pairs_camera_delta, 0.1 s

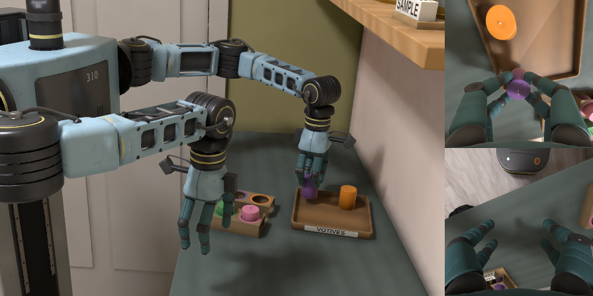R -28 148 876, -3 92 40, 40 -36 84, 74, tips 19 -45 131, 19 45 131, -19 44 131, -19 -44 131. L 215 75 1189, -3 92 39, -44 34 -83, 16, tips 18 15 130, 19 -17 131, -19 -17 131, -19 16 131. Base. Camera 593, 3 -92 -39

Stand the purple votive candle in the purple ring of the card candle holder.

R: position x=-1 y=+0 z=+0 rotation rx=+0.0 ry=+0.0 rz=+0.0 grip=+1 thumb thumb_x=+0 thumb_y=+0 thumb_z=+0 index index_x=+0 index_y=+1 index_z=+0 middle middle_x=+0 middle_y=+0 middle_z=+0 ring ring_x=+0 ring_y=+0 ring_z=+0 | L: position x=-26 y=-37 z=-20 grip=-15 thumb thumb_x=+0 thumb_y=-7 thumb_z=-3 index index_x=+0 index_y=+12 index_z=-4 middle middle_x=+0 middle_y=+12 middle_z=-4 ring ring_x=+0 ring_y=-12 ring_z=-5 | base forward=+0 left=+0 turn_left=+0.0
